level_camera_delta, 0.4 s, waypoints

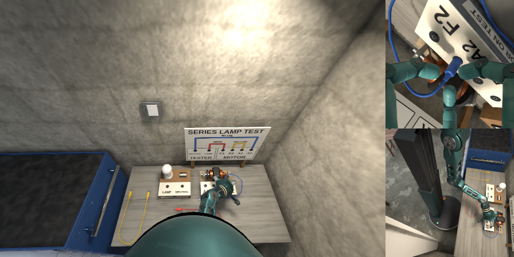R 175 874 347, 14 83 54, -95 26 -16, 28, tips 0 -23 137, 19 11 137, -19 11 137. Base. Camera 954, 0 74 67, 100 0 0

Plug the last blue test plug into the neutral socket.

R483460470494506505510t500495500i505503500m496503500
